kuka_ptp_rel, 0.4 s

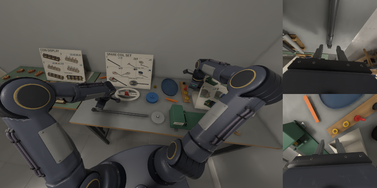R joints 35 22 9 82 -26 71 -59, 425 -488 123, -5 -4 -100, 63 -78 -1, 37. L joints -20 37 1 102 -57 66 -54, 483 185 79, 17 48 -86, -94 34 0, 45. Torso joints 489. Base. Camera 49 -19 649, 64 -15 -76, -23 -97 0

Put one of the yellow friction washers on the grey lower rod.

R: PTP_REL {A1 0.93, A2 6.15, A3 -0.95, A4 -2.95, A5 -0.99, A6 -3.70, A7 -1.62}
L: PTP_REL {A1 0.67, A2 1.05, A3 -0.76, A4 0.67, A5 -1.41, A6 -2.02, A7 0.97}
